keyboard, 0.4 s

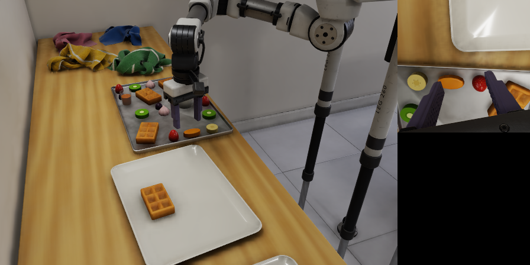R -40 502 830, -1 100 0, -81 0 -59, 58. Base. Camera 583, -1 55 84, 100 2 0

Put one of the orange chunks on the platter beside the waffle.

> d7 f26 w29 e14
